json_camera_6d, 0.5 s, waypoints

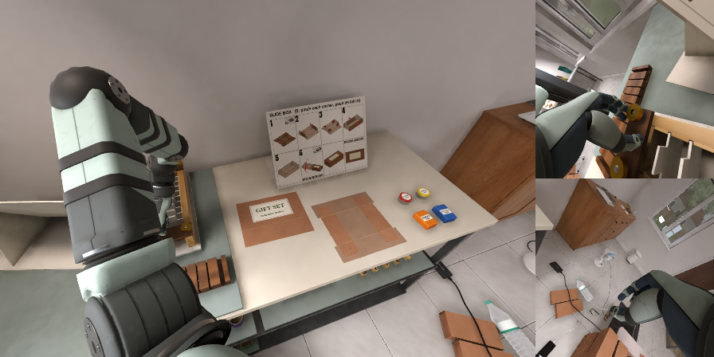R 738 257 404, 10 68 73, 93 -32 18, 6, tips 13 26 105, 13 52 106, 5 37 62, -8 34 55. L -302 149 649, 0 71 70, 20 -69 70, 38, tips 12 -15 104, 20 -68 105, 5 -63 105, -8 -34 55. Base. Head 42 45. Camera 682, 0 -71 -71
{"right": {"position": [0.738, 0.257, 0.404], "rotation": [-0.359, -0.656, 0.663, 0.928, -0.324, 0.181], "gripper": 0.006, "thumb": [0.013, 0.026, 0.105], "index": [0.013, 0.052, 0.106], "middle": [0.005, 0.037, 0.062], "ring": [-0.008, 0.034, 0.055]}, "left": {"position": [-0.302, 0.149, 0.649], "rotation": [-0.980, -0.137, 0.142, 0.198, -0.688, 0.698], "gripper": 0.038, "thumb": [0.012, -0.015, 0.104], "index": [0.020, -0.068, 0.105], "middle": [0.005, -0.063, 0.105], "ring": [-0.008, -0.034, 0.055]}, "base": [0.000, 0.000, 0.000], "head": [0.741, 0.783]}

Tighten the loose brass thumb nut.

{"right": {"position": [0.738, 0.256, 0.403], "rotation": [-0.360, -0.653, 0.666, 0.928, -0.324, 0.183], "gripper": 0.006, "thumb": [0.013, 0.026, 0.104], "index": [0.013, 0.053, 0.105], "middle": [0.005, 0.037, 0.062], "ring": [-0.008, 0.034, 0.055]}, "left": {"position": [-0.340, 0.147, 0.652], "rotation": [-0.980, -0.143, 0.139, 0.200, -0.692, 0.694], "gripper": 0.033, "thumb": [0.012, -0.015, 0.105], "index": [0.020, -0.058, 0.105], "middle": [0.005, -0.063, 0.105], "ring": [-0.008, -0.034, 0.055]}, "base": [0.000, 0.000, -0.001], "head": [0.739, 0.784]}
